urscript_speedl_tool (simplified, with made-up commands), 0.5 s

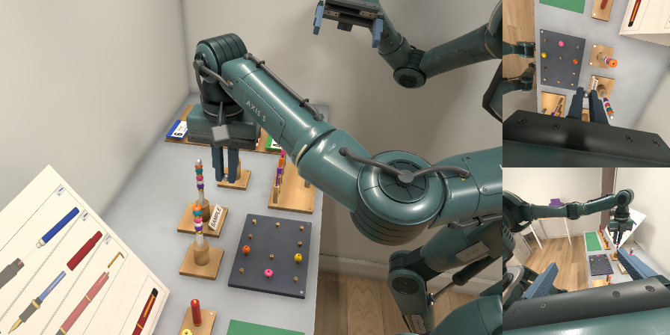R 196 261 791, -23 27 -94, -97 -15 19, 110. L -39 421 532, 0 100 0, -98 0 22, 12. Camera 593, 1 61 79, 100 -1 0

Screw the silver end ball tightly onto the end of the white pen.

right: speedl(in_tool([0.000, 0.000, 0.000, 0.00, 0.00, 0.00]), a=5)
right: rq_move(0)
left: speedl(in_tool([0.101, 0.071, 0.004, 0.00, 0.00, -0.60]), a=5)
left: rq_move(255)
